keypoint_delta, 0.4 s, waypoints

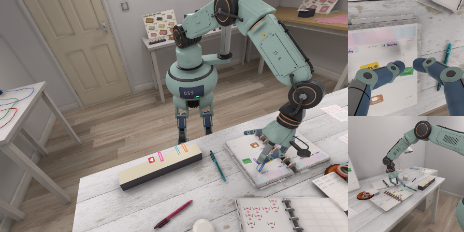R 240 522 373, -32 94 -9, -91 -29 29, 79, tips 0 -10 148, 16 10 149, -98 57 127. Base. Camera 1353, -9 62 78, 99 14 0

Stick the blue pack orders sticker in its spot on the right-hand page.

R500519504505501499496498501i500500499m500500500 B500500500
